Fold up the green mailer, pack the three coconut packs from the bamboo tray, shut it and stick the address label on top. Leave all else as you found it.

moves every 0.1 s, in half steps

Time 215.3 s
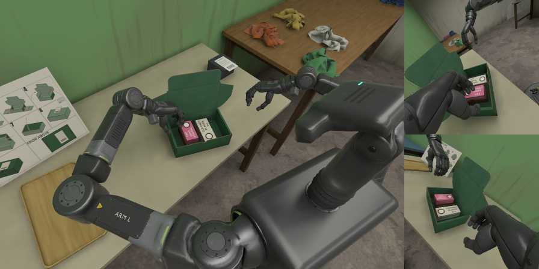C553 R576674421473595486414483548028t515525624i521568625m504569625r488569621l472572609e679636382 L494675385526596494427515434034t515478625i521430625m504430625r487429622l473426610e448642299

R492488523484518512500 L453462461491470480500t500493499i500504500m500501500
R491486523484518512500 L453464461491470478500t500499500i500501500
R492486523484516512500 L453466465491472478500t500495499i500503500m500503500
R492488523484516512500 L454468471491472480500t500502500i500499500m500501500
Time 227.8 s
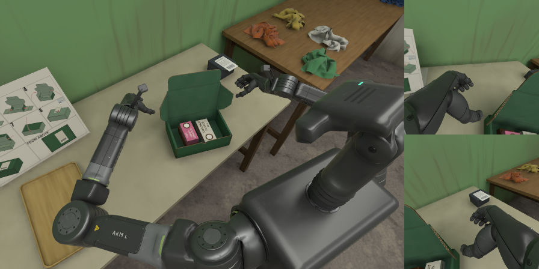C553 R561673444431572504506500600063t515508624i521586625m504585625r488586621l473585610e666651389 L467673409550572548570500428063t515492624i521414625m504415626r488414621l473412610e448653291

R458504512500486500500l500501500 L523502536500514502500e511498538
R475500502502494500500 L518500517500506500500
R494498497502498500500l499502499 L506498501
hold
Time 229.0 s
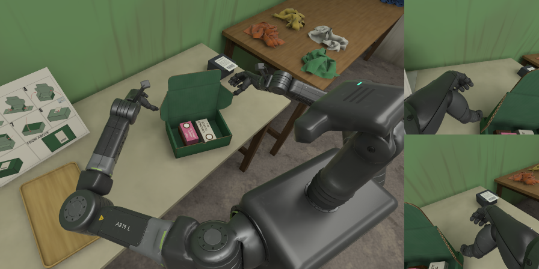C553 R555674445431572500499500600063t515508624i521586625m504585625r488586621l474583611e661652391 L470674415553572545565500424063t515492624i521414625m504415626r488414621l473412610e450653296

R490498474500496502500l500501500e502496500 L522498485502504498500
R487496468499496504500 L529498484503506496500
R484496469499496504500l499502499 L528498488503506496500
R480500471501498506500 L531498493505502495500
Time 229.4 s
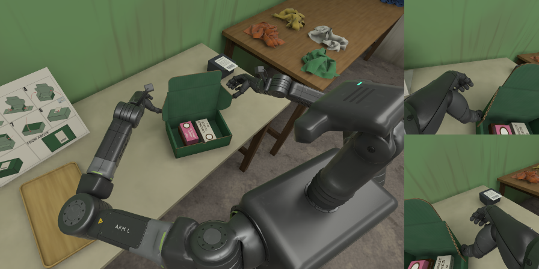C553 R552674440429570497496500600062t514509624i521586625m504585625r488586621l474584611e661652391 L475674412556571544562500421062t515491624i521414625m504415626r488414621l473412610e450654294

R477500476501500508500 L533498497505500493500
R473500478499500510500l500501500 L534500501505500491500t501501500
R472498482498500512500l499506498 L534500505507500491500
R470500485500500512500t502498500 L533500509507500491500
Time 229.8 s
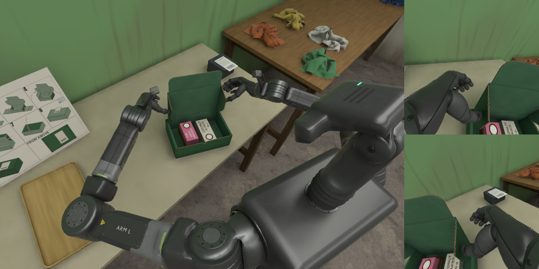C553 R547674435424565497496500600061t514510624i521586625m504585625r488586621l474584611e659656391 L482675412560565547562500421062t514492624i521414625m504415626r488414621l473412610e451657294

R472498488500500510500t502498501 L529498508507500493500t502501500
R481498491t503497501l500501500 L519498505
L508498501t503501500
hold
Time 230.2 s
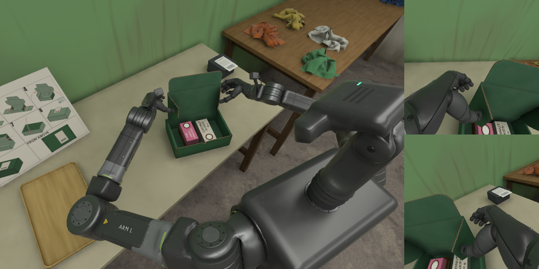C553 R542674434422562497496500600063t514507625i521586625m504585625r488586621l474585610e656659391 L486675414562562549562500421062t514491624i521414625m504415626r488414621l473412610e452660295

Rl499502499
R500498498500498500500i500497500m500497500r500497500l499503499 L502498498t502497500i500503500m500503500r500503500
R493498495500494500500t501502499i500495500m500495500r500495500l499501499 L510498500500506500500t501495500i500505500m500505500r500505500l500502500
R483498491500488500500t500502499i500495500m500495500r500495500l499501499 L520496503500514500500t501495500i500505500m500505500r500505500
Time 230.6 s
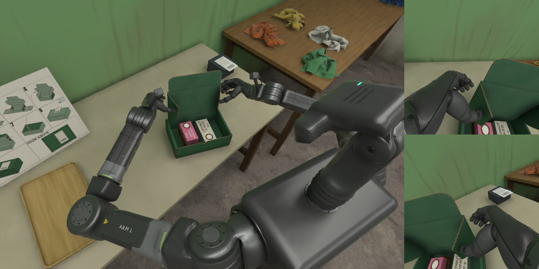C553 R542674434422562495494500600060t515508625i521583625m504583625r488583621l473584611e656658391 L487675414563562547560500420057t515489624i521417625m504418626r488417621l473413610e452659296

R478496487500484500500t500504500i500495500m500495500r500495500l499502499 L522496503500516500500t500495500i500505500m500505499r500505500l499502499
R478496487500484500500t500505500i500495500m500495500r500495500l499503498 L522498503500516500500t501496500i500505500m500506499r500505500l499503499
R480496487500484500500t501505500i500495500m500495500r500495500l499503498 L524496504500516500500t501496500i500505500m500505500r500505500l500503500
R480496487500484500500t501505500i500495500m500495500r499495500l499508498 L522496503500516500500t501497500i500505500m500504500r500505500l500505500e502488514
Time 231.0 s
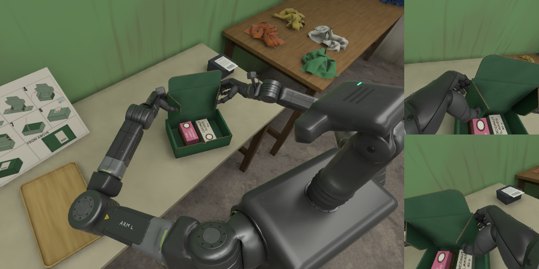C553 R537674431423562486482500598048t514514624i521577625m504576625r488577621l473582611e654657393 L492674415568562539550500413044t514483624i521424625m504425625r488423622l472417609e453658299

R481496491502486502500t501505500i500495500m500495500r499495500 L519496505500514500500t501497500i500505500m500504500r500505500l500505500
R483496493502490502500t502499500i500495500m500495500r500501500 L515496506500510500500t502502501i500505500m500505500r500505500l500504500
R484498496500492500500i500496500m500501500 L513498508500508500500i500505500r500505500l500505500
R486496500500494500500i500495500 L511498508500506500500i500505500m500504500r500505500l500505500
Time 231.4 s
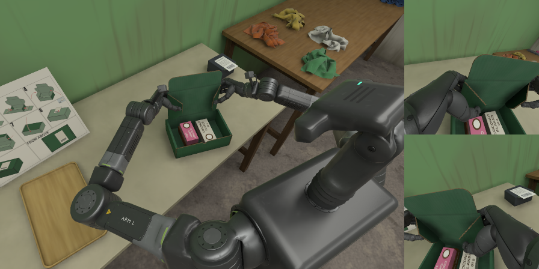C553 R534674430424562479473500596042t513515624i521571625m504572625r487576621l472590609e652656394 L495674416571562533542500409039t513483624i521430625m504430625r488429622l472423609e454657302

R488496502500494500500i500495500 L509498509500506500500i500505500m500505500r500505500l500505500
R488498502500494500500i500495500 L506498511500506500500i500505500r499500500l500505500
R490498502500494500500t502508500m500498500r500499500 L507496509i500505500m500505500r500498500l500505500
R491498503500496500500t503526495i500491497m500493498r500497500l500499500 L505496507502504500500i500505500m500505500l500505500
